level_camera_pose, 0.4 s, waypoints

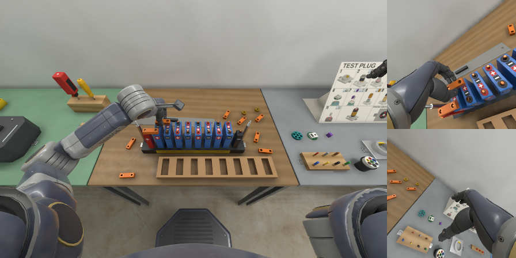R 566 273 345, 1 100 0, -1 0 100, 96, tips 15 -12 123, 21 106 124, 4 106 125, -13 107 122, -28 104 102. L -128 460 374, 0 100 0, 2 0 -100, 19, tips 15 -29 124, 24 -63 125, 6 -63 125, -10 -42 56, -22 -41 51. Base. Head 0 54. Camera 627, 0 81 58, 100 0 0
R641568336501600500499500600096t500500500i500500500m500500500r500500500l500500500 L468615344500600500502500400019t500500500i500500500m500500500r500500500l500500500 B500500500 E500500

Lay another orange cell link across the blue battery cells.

L461605336500600500503500400029t501504500i500494500m500494500r500501507l501503507
